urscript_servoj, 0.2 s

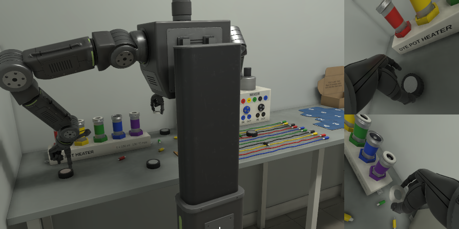R joints 56 38 -83 124 26 -77 66, 432 -45 176, 0 0 -100, 94 35 0, 27, tips 12 13 104, 12 66 105, 5 38 52, -8 36 47, -18 35 43. L joints 35 86 -95 119 -6 -49 118, 319 416 50, 0 0 -100, -89 -46 0, 45, tips 12 0 104, 12 -79 105, 5 -37 63, -8 -34 56, -18 -33 50. Torso joints 897. Base. Camera -825 452 528, 88 -40 -27, -43 -90 -4
servoj([0.9699, 0.6683, -1.4462, 2.1684, 0.4544, -1.3373, 1.1588]) # right
rq_move(170) # right
set_thumb([0.012, 0.013, 0.104]) # right
set_index([0.012, 0.066, 0.105]) # right
set_middle([0.005, 0.038, 0.052]) # right
set_ring([-0.008, 0.036, 0.047]) # right
set_little([-0.018, 0.035, 0.043]) # right
servoj([0.6024, 1.5022, -1.6572, 2.0696, -0.0999, -0.8469, 2.0531]) # left
rq_move(111) # left
set_thumb([0.012, 0.000, 0.104]) # left
set_index([0.012, -0.079, 0.105]) # left
set_middle([0.005, -0.037, 0.063]) # left
set_ring([-0.008, -0.034, 0.056]) # left
set_little([-0.018, -0.033, 0.050]) # left
set_torso([0.897])
set_base([0.000, 0.000, 0.0000])

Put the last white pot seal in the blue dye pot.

servoj([1.1832, 0.5135, -1.5391, 2.0163, 0.6263, -1.2471, 1.1077]) # right
rq_move(218) # right
set_thumb([0.013, 0.025, 0.103]) # right
set_index([0.014, 0.053, 0.103]) # right
set_ring([-0.008, 0.035, 0.047]) # right
servoj([0.5927, 1.4973, -1.6635, 2.0620, -0.1173, -0.8464, 2.0697]) # left
rq_move(113) # left
set_index([0.013, -0.078, 0.105]) # left
set_little([-0.017, -0.033, 0.051]) # left
set_base([0.000, 0.000, -0.0001])
